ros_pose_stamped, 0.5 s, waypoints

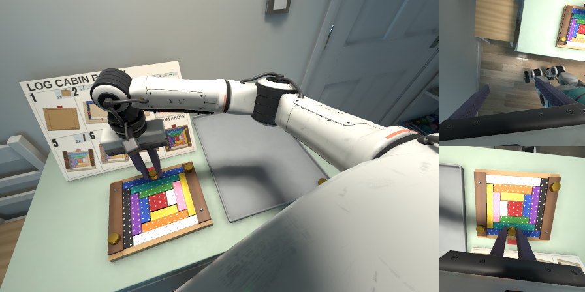R 488 -60 79, 0 0 -100, 34 94 0, 25. L 260 402 307, 0 0 -100, 0 -100 0, 128. Base. Head -34 48. Camera 135 -44 524, 55 -38 -74, -56 -83 0
right_pose: {position: {x: 0.4884, y: -0.0597, z: 0.0794}, orientation: {x: -0.171, y: -0.985, z: 0.002, w: 0.001}}
right_gripper: {position: 0.0247}
left_pose: {position: {x: 0.2597, y: 0.4020, z: 0.3069}, orientation: {x: -1.000, y: -0.001, z: -0.001, w: 0.001}}
left_gripper: {position: 0.1280}
base: {forward: 0.0000, left: 0.0000, turn_left: 0.000}
head: {pan: -0.600, tilt: 0.837}

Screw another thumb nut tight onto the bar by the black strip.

right_pose: {position: {x: 0.5414, y: 0.0404, z: 0.0705}, orientation: {x: -0.003, y: -1.000, z: -0.003, w: -0.001}}
right_gripper: {position: 0.0000}
left_pose: {position: {x: 0.2595, y: 0.4021, z: 0.3069}, orientation: {x: -1.000, y: -0.001, z: -0.001, w: 0.000}}
head: {pan: -0.598, tilt: 0.837}
